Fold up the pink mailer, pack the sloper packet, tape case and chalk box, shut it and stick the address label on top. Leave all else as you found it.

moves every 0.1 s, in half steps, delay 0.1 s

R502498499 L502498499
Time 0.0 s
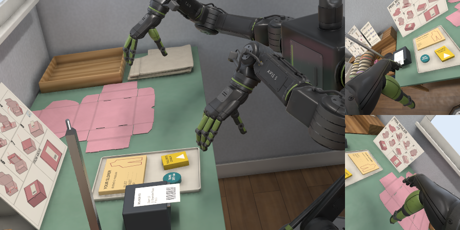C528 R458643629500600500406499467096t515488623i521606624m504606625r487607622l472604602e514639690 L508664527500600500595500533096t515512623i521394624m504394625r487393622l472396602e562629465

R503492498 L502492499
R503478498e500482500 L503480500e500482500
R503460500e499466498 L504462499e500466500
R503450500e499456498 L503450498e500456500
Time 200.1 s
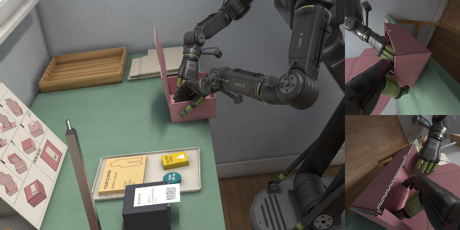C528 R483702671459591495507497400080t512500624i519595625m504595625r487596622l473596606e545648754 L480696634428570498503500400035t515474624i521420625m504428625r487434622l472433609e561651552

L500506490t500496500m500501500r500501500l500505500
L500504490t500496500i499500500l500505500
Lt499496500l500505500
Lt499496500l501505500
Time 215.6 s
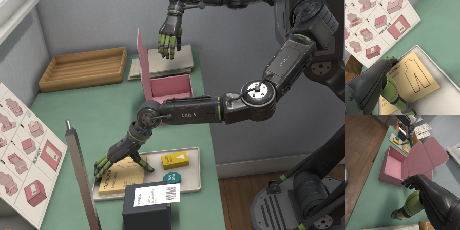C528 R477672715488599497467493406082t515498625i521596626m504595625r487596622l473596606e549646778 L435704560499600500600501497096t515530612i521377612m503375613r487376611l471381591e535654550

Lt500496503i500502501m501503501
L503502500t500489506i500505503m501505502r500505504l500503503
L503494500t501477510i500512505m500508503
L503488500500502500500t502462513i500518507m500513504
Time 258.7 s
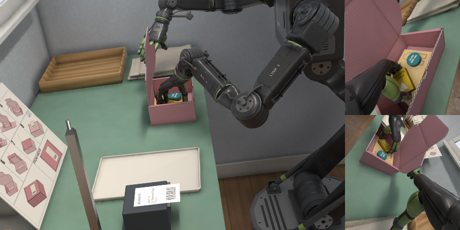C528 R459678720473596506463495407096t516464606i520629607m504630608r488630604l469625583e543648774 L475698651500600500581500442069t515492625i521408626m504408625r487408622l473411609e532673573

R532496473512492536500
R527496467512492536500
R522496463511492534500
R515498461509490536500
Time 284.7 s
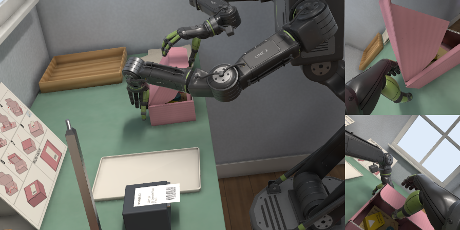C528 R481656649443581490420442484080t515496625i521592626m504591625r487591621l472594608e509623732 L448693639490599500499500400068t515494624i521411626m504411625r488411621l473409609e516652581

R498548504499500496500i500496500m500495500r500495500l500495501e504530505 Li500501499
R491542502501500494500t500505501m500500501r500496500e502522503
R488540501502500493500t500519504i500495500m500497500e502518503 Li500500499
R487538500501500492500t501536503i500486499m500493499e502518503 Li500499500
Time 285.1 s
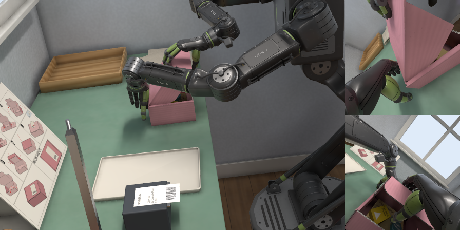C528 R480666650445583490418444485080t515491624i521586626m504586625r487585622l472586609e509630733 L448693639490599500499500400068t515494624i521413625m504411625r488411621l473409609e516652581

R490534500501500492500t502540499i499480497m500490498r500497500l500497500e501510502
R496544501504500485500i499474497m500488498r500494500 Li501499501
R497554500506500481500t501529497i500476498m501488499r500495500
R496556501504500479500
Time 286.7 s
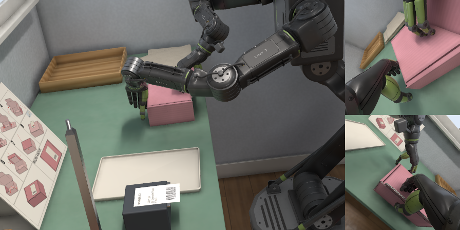C528 R488684650491600498402491482047t515513624i520572624m504578624r488582622l472585609e510634732 L447692639490599500501500400068t515494624i524413625m504411625r488411621l473409609e516652581

Ri501521501m500507502 L503498500i503499500
R500498500500500503500t499497500i501505500m500503501 Li502499500
Rt500503500i500493500m500499500
Rt500507501i500490501 Li500499500
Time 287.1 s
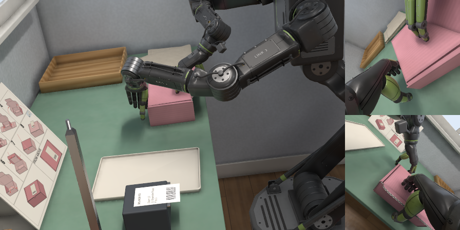C528 R488684650488599498402488482078t514496623i522592625m504586626r488584622l472586609e510634732 L446692638490600500502500400068t515494624i526412626m504411625r488411621l473409609e516652582

R498502501500500497500t501509500i499493500m500497499 Li499499500
R497508500502500489500t501509501 Li499499500
R497512500504500485500t501509500 Li499499500
Rt500508500m500499501 Li498499500
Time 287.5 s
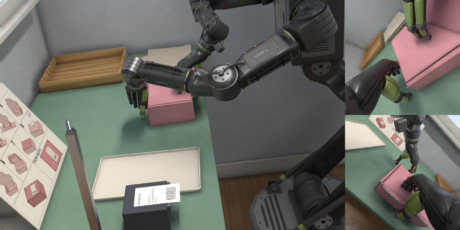C528 R488684650492600498402492481064t515505623i521583625m504584624r488584622l472586609e510634733 L447692638490599500502500400068t515494624i524412626m504411625r488411621l473409609e516652582

R501506502t501508500 Li498499500
R498480501t501506500 Li497499500
R497460502t501505500
R498466501t500504501
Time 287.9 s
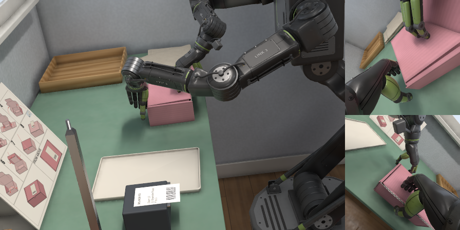C528 R487682650494600499402494481056t515512623i521583625m504583625r488584622l472586609e510633733 L447693639490600500501500400069t515494624i521411626m504411625r488411621l473409609e516652582

Rt500503501
R503496500 Li500501499
hold
Rt500494501i500507500m500507500r500507500l501503500 Li501501500
R507496500t500479500i500518500m500519499r500516499l500512496
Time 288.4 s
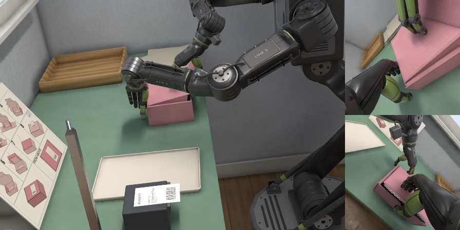C528 R487679650495600499402495481055t515513624i521583625m504583626r488584622l472586609e509631733 L447692638490600500501500400068t515494624i520412625m504411625r488411621l473409609e516652581

R513494500t500467496i500529495m500527497r500522498l500523489 Li501499500
R518492501t501468491i500523493m500522496r500525495l499521489e499492496 Li501499500
R518492501t501475488m500515495r500517495e499490498
R520490500t501486491l499506496 Li502499500
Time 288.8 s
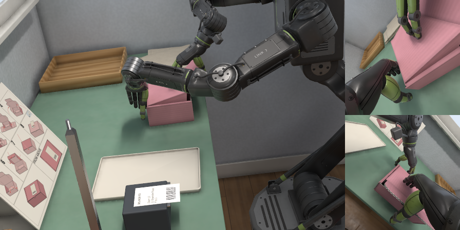C528 R490678650495600499402495481096t515481621i521610622m504608623r488606620l472607600e509630732 L447693639490600500501500400068t515494624i520412625m504411625r488411621l473409609e516652581

R518490501l500502498
R513494500t499504501
R510486497500500497500t499509505
R520460490501500494500t500509504
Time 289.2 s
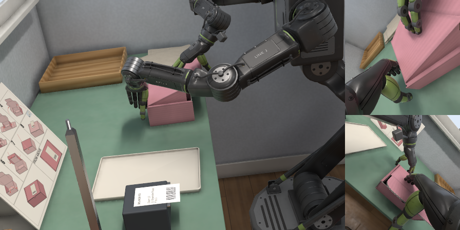C528 R493677650495600499402495481096t516469613i521615619m504615620r488615616l472612597e509629732 L447692639490600500501500400068t515494624i522411625m504411625r488411621l473409609e516652581

R529432488501500494500t499506503
R530418490501500494500t500503501
R526416495e499448488 Li499500500
R523416500500500497500e502442493
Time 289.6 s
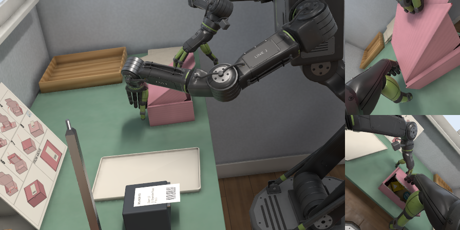C528 R498665648499600499402499481096t515478618i521614619m504615620r488615616l472612596e508623729 L447692638490600500501500400068t515494624i522411625m504411625r488411621l473409609e516652581

R518424501500498497500e506440495
R511456502
hold
R501498502
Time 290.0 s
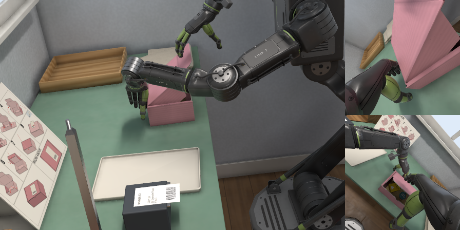C528 R501650648500600500402500481096t515479618i521614619m504615620r488615616l472612596e509612728 L447692638490599500501500400068t515494624i521411625m504411625r488411621l473409609e516652581

hold
hold
hold
R502498499
hold
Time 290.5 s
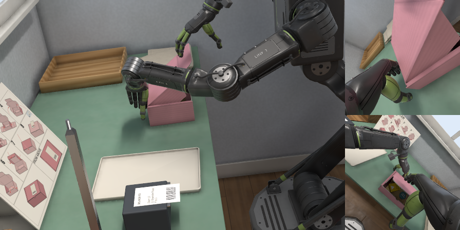C528 R501650648501600500402501481096t515479618i521614619m504615620r488615616l472612596e509612728 L447692639490599500501500400068t515494624i521411625m504411625r488411621l473409609e516652581

hold
R501498502
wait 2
R506510511
R508528524
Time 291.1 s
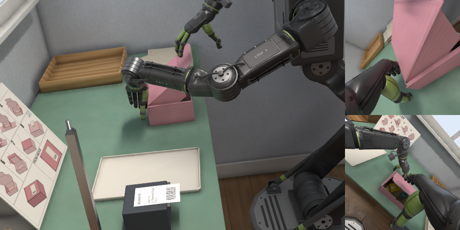C528 R501651648501600500402501481096t515479618i521614619m504615620r488616616l472612596e509612728 L447692638490599500501500400068t515494624i521411625m504411625r488411621l473409609e516652581

R523552523
R542572513
R552586503
R548594501
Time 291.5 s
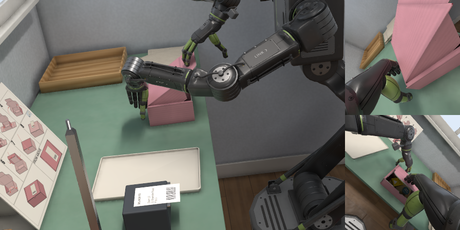C528 R507663652500600500402500481096t515479618i521615619m504615620r488616616l472612596e509618731 L447692639490599500501500400068t515494624i521411625m504411625r488411621l473409609e516652581

R537594499e498552484
R526588501
R514574502
R504558502m501499501
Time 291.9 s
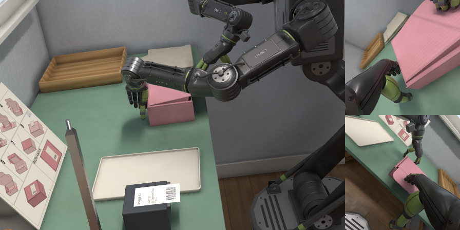C528 R513683652500600500402500481096t515479618i521614619m504616620r488616616l472612596e508630728 L447692638490599500501500400068t515494624i521411625m504411625r488411621l473409609e516652581

R493546500
R486542501
R487532502m501498501
L501498502
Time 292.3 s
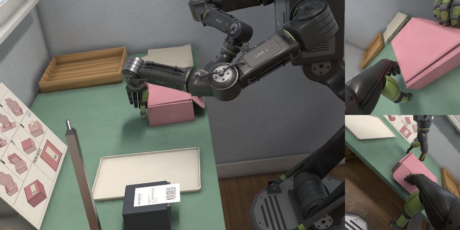C528 R512692652499600500402499481096t515479618i521614619m504614620r488614617l472612596e509636728 L447692638490599500501500400068t515494624i521411625m504411625r488411621l473409609e516652582

R501486502r499503500e498484501
R511452502m499502500e496468495
R508430501m499502500r499504499e496458501 Li501500500
R503430500500500497500m499502500
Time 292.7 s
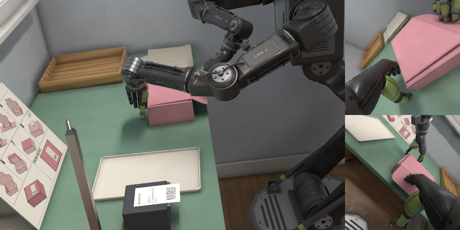C528 R513686652500600500402500481096t515479618i521614619m504614621r487616617l472612596e509634728 L447693639490600500501500400068t515494624i521411625m504411625r488411621l473409609e516652582

R496434501r500500499
R493436500r500499500
R486438501
R480440500
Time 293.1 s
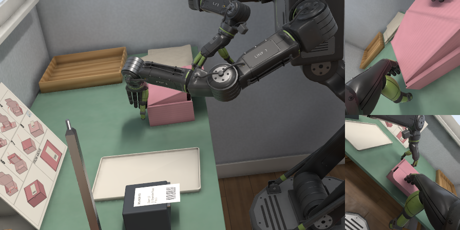C528 R512673652501600500402501481096t515479618i521614619m504615621r487616616l472612596e508626728 L447692639490600500501500400068t515494624i521412625m504411625r488411621l473409609e516652581

R477440500
R477442500
R483458500e503474510
R494480502e502486506
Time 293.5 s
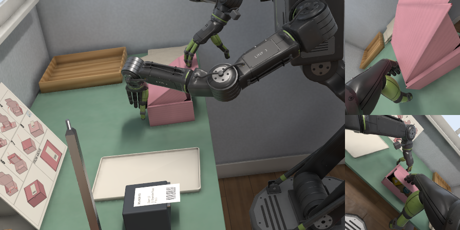C528 R506661652501600500402501481096t515479618i521614619m504616621r487616616l472612596e509619730 L447692639490600500501500400068t515494624i521412625m504411625r488411621l473409609e516652581

Re501496502
hold
R502498499 Li500500501
R487480492
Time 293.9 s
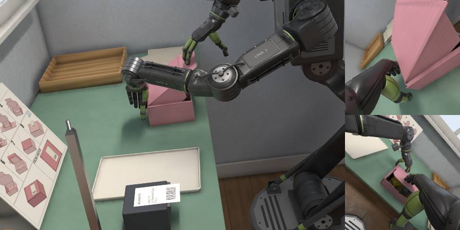C528 R506660652501600500402501481096t515479618i521614619m504615621r487616616l472612596e509617730 L447692639490600500501500400068t515494624i521412625m504411625r488411621l473409609e516652582

R467460483
R448470481
R439502489
R435526497 Li501501499
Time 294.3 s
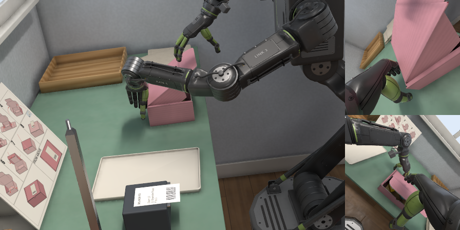C528 R497655649501600500402501481096t515479618i521614619m504616621r487616616l472612596e509614729 L447692639490599500501500400068t515494624i521411626m504411625r488411621l473409609e516652582

R433536501
R440538500
R454540499e500518503
R477540500e500520503 Li500499500
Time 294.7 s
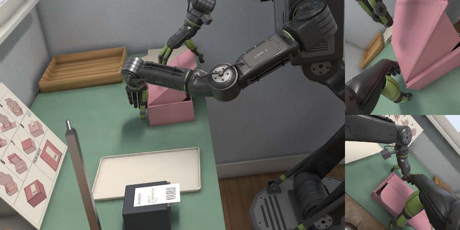C528 R484663648501600500402502481096t515479618i521614619m504615621r487616616l472612596e509620730 L447692639490600500501500400068t515494624i521413625m504411625r488411621l473409609e516652581

R497538502e500524507
R500536503500500503500
R497530502499500506500 Li501499500
R496518501498500507500
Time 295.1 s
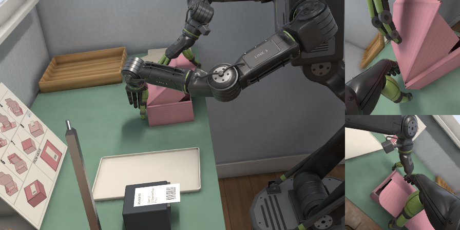C528 R482671648500600500402500480096t517479618i521614619m504615621r487616616l472612596e509624730 L447692638490600500502500400068t515494624i520412625m504411625r488411621l473409609e516652581

R494512502498500507500
R491516502496500515500t498500501
R488524501495500524500
R486526501495500526500t497501501 Li502499500
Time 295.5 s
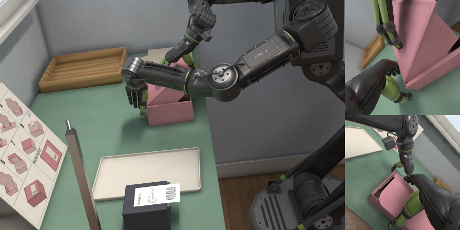C528 R480674648492600498402491481096t516477617i521614619m504615621r487616616l472612596e509627731 L447692638490600500502500400068t515494624i520412625m504411625r488411621l473409609e516652581

R481522502493500528500t498503501
R477508503493500530500t498504501
R474488502494500532500e502504506
R473482501494500532500
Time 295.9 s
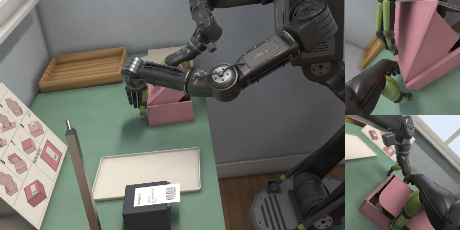C528 R474678648471595494406470481096t516478618i521614619m504615621r487616616l472612596e509632732 L447692638490600500502500400068t515494624i521411625m504411625r488411621l473409609e516652581

R471490502493500533500t498503501
R471498502493500533500
R470494503493500533500 Li501500501
R471492502493498533500
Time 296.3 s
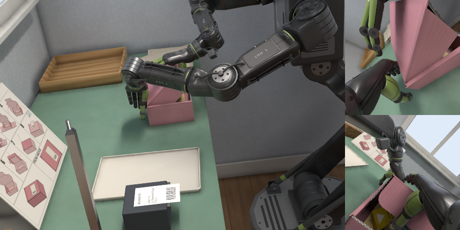C528 R467675648449586490416448484096t515479618i521614619m504615621r487616616l472612596e510634733 L447692638490600500502500400068t515494624i521411625m504411625r488411621l473409609e516652581

R474492502494498532500e503514500
R481494502495500524500e500506497
Rt499502500e500506497 Li501501500
R498500501
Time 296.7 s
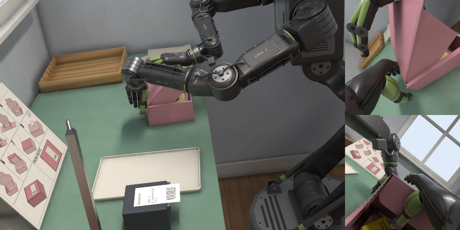C528 R462673648434574487428432486096t514480618i521614619m504615621r487616616l472612596e511637733 L447692639490600500502500400069t515494624i521411626m504411625r488411621l473409609e516652582

Li501501499
R516500501502500493500
R536502501504500485500t500499500
R550496500502500483500t501499500e498490501
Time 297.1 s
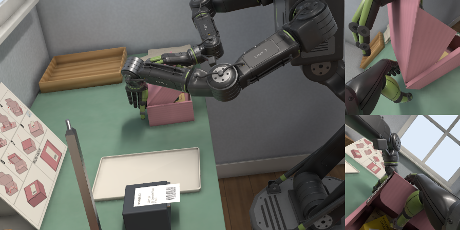C528 R464674648436576487425435485096t514481618i521614619m504615621r487616616l472612596e511638733 L447692639490600500502500400068t515494624i521412625m504411625r488411621l473409609e516652582

R554488502502500486500t502499500e498490501
R551482501t502499500e498490497
R546476501t502499500 Li501499500
R547472499t502499500
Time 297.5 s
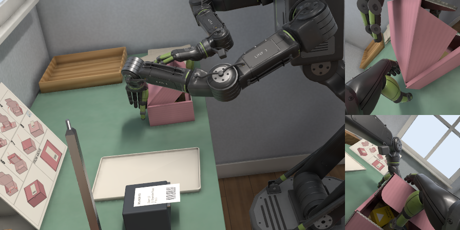C528 R474672648443581488421441484096t516480618i521614619m504615621r487616616l472612596e510636733 L447692639490600500501500400068t515494624i521412625m504411625r488411621l473409609e516652581

R553472500t500499500
R540480500t499500500
R518490501t498500500
Li500499501
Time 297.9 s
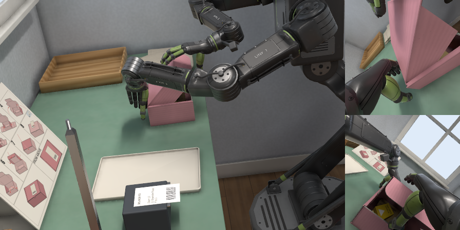C528 R483667648443581488421441484096t516479618i521614619m504615621r487616616l472612596e510635731 L447692639490600500501500400068t515494624i522412625m504411625r488411621l473409609e516652581

hold
Rt500502501i500500501m500496502r500498501l500497503 Li499500500
R508468504t500511506i500490506m500487505r500488505l500489508e498478501
R520428510m500487504e496452505
R517424510t500512505i500486505m500488503r500490504l500489506
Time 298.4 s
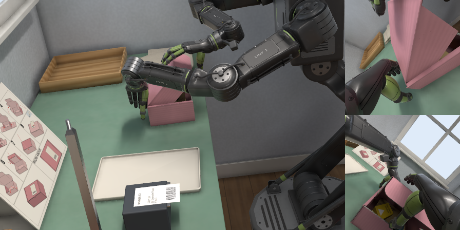C528 R483665649443581488420442484096t515481620i521613620m504611623r487612618l472609599e510633732 L447692639490600500501500400068t515494624i521411625m504411625r488411621l473409609e516652581

R504450505t500512502i500488502m500488500r500490501l500491504
R490478500i500490501m500488500r500487500l500493504
R483496500i500488500m500488500r500488500l500500501
R488504501t500510500i500488500m500489500r500488500l501493503
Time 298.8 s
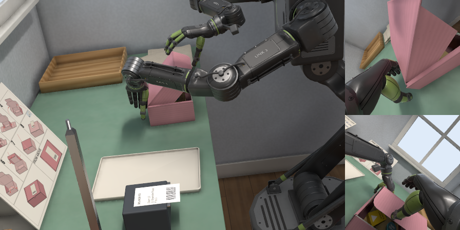C528 R484654650443581488420442484083t515497625i521596625m504594625r488597621l472596606e509627733 L447692639490600500501500400068t515494624i521411625m504411625r488411621l473409609e516652581

Rt500511500i500490500m500495500r500494500l501490503
R502498499500500500500t500511500m500496500r500495500l500492502
Rt500505500i500496500m500497500r500497500l499497500
Rt500499500i501499500m500499500r500499500l499502499
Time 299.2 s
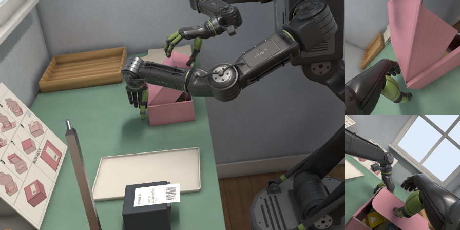C528 R483655650443581488420442484061t515508625i520584625m504585625r488586621l473585610e509627733 L447692639490599500501500400068t515494624i521411625m504411625r488411621l473409609e516652581

Rt500507500i500495500m500498500r500499500l499502499
Rt500501500i500501500m500501500l500499499
R498514501l499503498
R494536502m500501500l499504498
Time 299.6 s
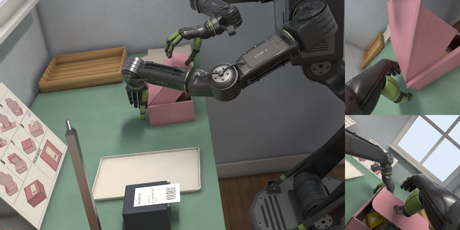C528 R482655649443581488420442484055t515512625i521581626m504583625r488584621l474581611e509627733 L447692639490599500501500400068t515494624i521411625m504411625r488411621l473409609e516652581

R488544501
R487536500500502497500l499504498e501516502
R484532499501502494500l499504498e500506500
R483534500501500492500l499504498
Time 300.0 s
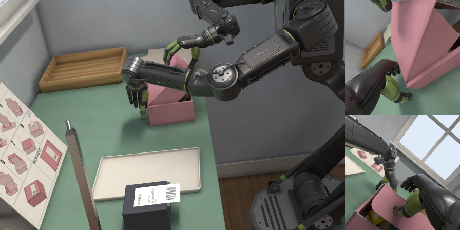C528 R480663650444582489419443485059t515509625i521583625m504584625r488584621l474582611e510632733 L447692639490599500501500400068t515494624i521411625m504411625r488411621l473409609e516652582

R483536500501500492500t500502500l499504498
R486534501501500492500l499504498
R493536500503500490500t499504500 Li501501500
R497536500503500488500
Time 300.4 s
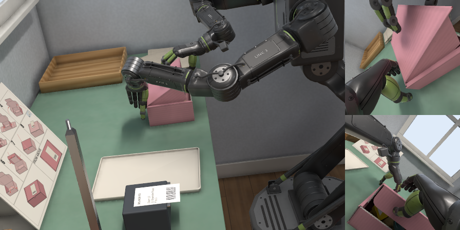C528 R477671649450586490415449484061t516508624i521583625m504584625r488584621l474582611e510634734 L447692639490599500501500400068t515494624i520411625m504411625r488411621l473409609e516652581

R502528499503500490500t499505499
R503516500501500494500t499506499
R504514502501500494500
R504516502501500494500t499506500e500498500
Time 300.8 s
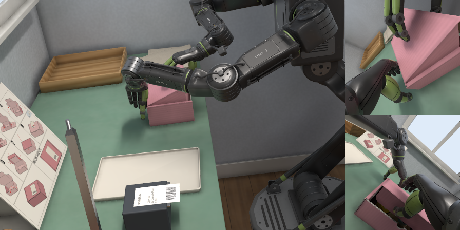C528 R478677649457590491412456483059t515509624i521583625m504584625r488584621l474582611e511637734 L447692639490600500502500400068t515494624i521412625m504411625r488411621l473409609e516652582

R503512500501500494500e500498500
hold
Rt499504501
hold
